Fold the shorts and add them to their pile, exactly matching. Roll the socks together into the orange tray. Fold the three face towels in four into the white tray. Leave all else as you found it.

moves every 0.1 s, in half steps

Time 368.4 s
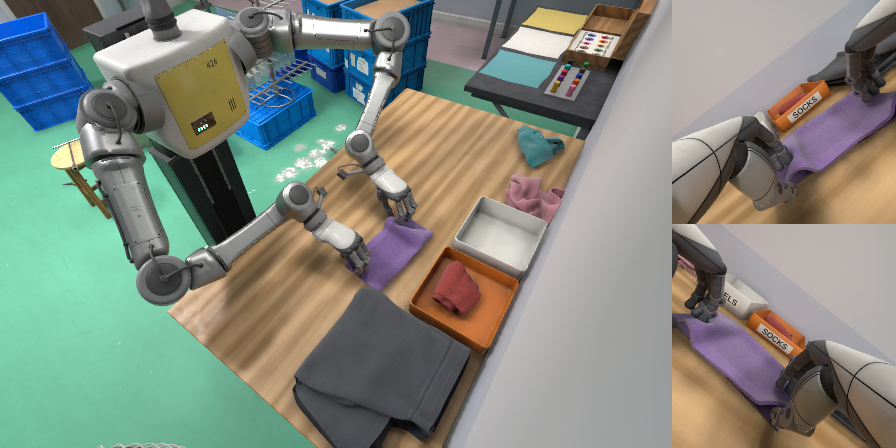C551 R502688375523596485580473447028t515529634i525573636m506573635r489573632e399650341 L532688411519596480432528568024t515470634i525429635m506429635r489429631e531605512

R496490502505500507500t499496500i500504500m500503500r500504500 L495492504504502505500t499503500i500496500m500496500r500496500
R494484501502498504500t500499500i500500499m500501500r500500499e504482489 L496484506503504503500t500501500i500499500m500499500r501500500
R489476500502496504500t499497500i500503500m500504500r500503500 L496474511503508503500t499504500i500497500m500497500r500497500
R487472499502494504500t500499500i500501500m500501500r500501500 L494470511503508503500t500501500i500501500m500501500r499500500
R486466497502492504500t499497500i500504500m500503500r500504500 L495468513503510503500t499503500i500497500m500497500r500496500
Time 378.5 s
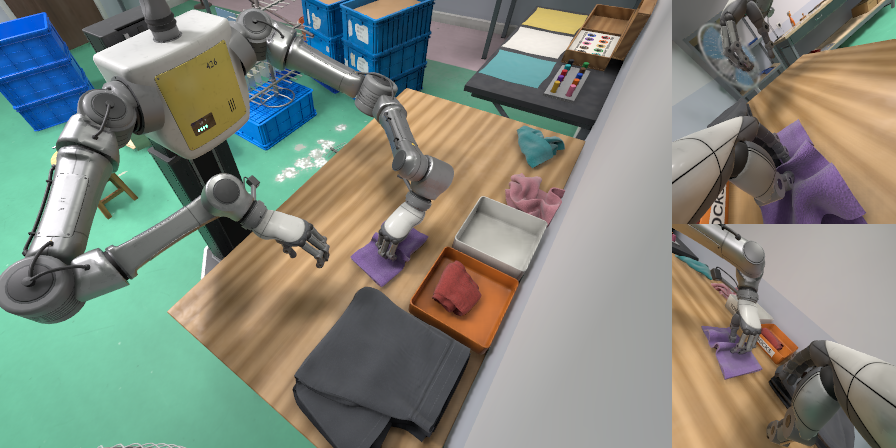C551 R474660363520598494594479473061t512512634i525589635m507589635r489590631e367620321 L526691386496600497572505569007t518456631i524433634m506432634r489434631e520634485

Lt500494498i500506499r500501500
Lt500493497i500507498m500503499r500502500
L499500503t500493498m500504500
Lt500493498i499507498
Lt500492497
Lt500492497i499508498m500504499r500502500
Lt500491497
Lt500491497
Lt500491497
Lt500491497m500504499r500501500
Lt500491497i499508498
Lt500491497
Lt500490496i499509497m500505498r500501499
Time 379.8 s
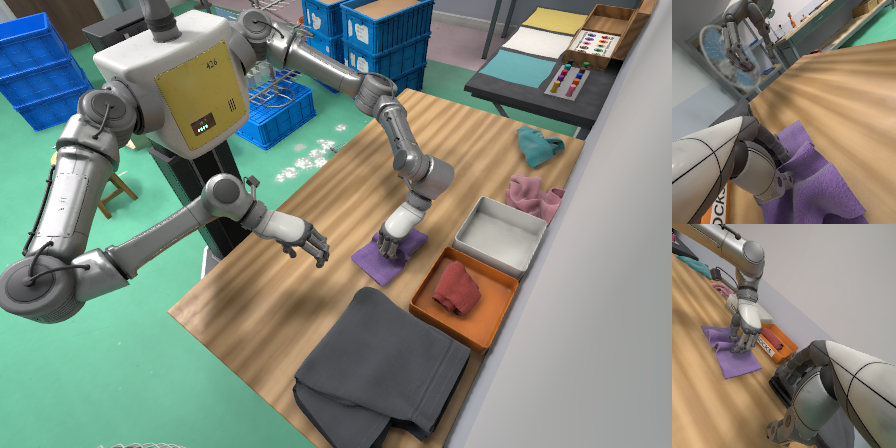C551 R474660363520598494594479473061t512512634i525589635m507589635r489590631e367620321 L527690386496600496572506569005t518456632i524434635m507434635r489437632e520634485

Lt500490496r500502499
L500492504t500490496
L500480504t500490496
L499464503502498499500t500490496
L498454501t500490496
L501448502501496497500t500490496
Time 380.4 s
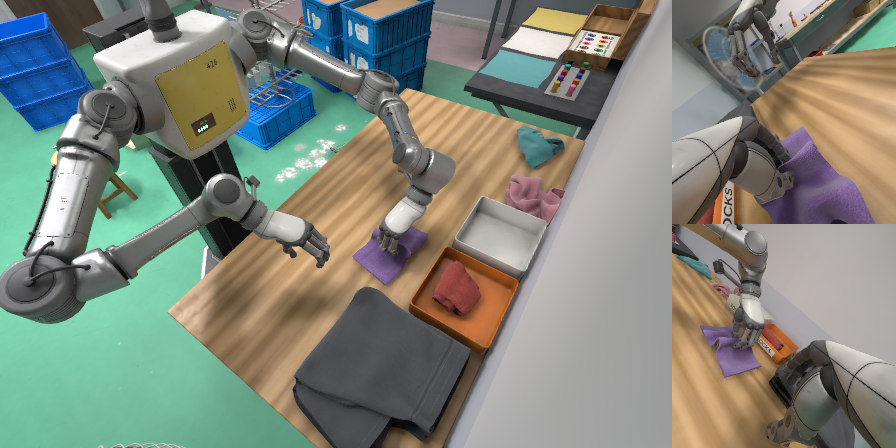C551 R474660363520598494594479473061t512512634i525589635m507589635r489590631e367620321 L527685386496600497571505570005t518456632i524435635m507434635r489439631e521632486

L501446502501496497500t500490496e512468502
L502446504502494499500t500490496
L504444505500490500500t500490496
L509442505500484500500t500490496
L513440505500478500500t500490496
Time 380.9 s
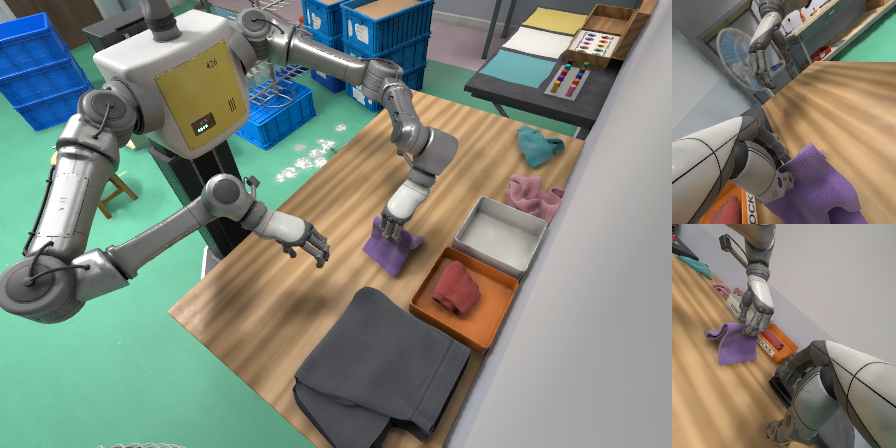C551 R474660363520598494594479473061t512512634i525589635m507589635r489590631e367620321 L528671387498600497565503576005t518456632i525435635m507434635r489439631e525625489

L516444506500474500500t500490497
L516450506500472500500t500489497
L518462505498472501500t500489496
L520470507498472501500t500489496
L525478507498470501500t500489496i499509497
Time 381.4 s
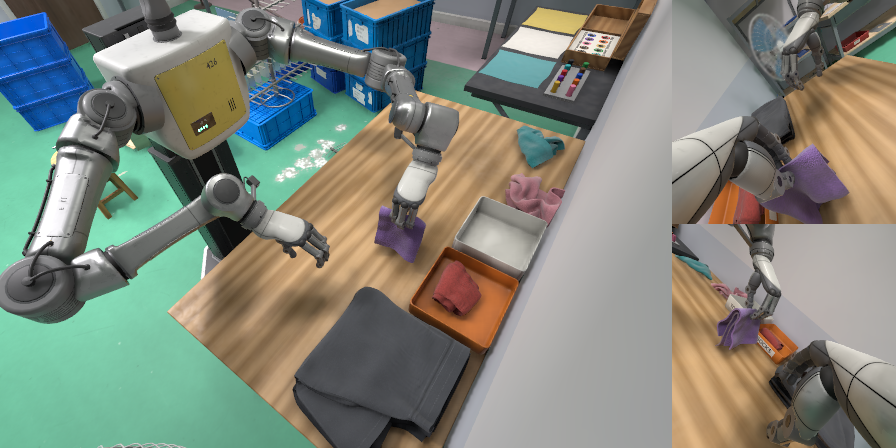C551 R474660363520598494594479473061t512512634i525589635m507589635r489590631e367620321 L532660388498600497547504588005t518456632i525435635m507434635r489439631e527620495

L527480508498466501500t500489496
L526482509496466502500t500489496
L525484507496470500500t500489496e504494520
L522486506496474500500t500489496
L518490505496478502500t500489496
